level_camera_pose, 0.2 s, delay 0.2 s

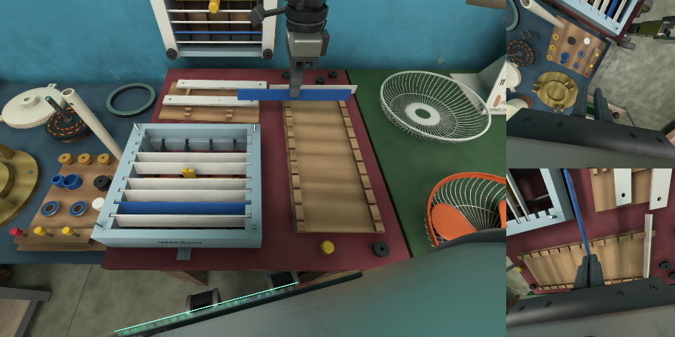R 88 316 403, 0 99 -11, 1 11 99, 3. L -408 163 143, 0 100 0, 23 0 -97, 13. Base. Head -13 57. Camera 440, 0 84 54, 100 0 0
R522579351500599489501511599003 L398541286500600500523500403013 B500500500 E500500

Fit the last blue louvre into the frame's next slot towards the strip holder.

R498579343500597474501526597000
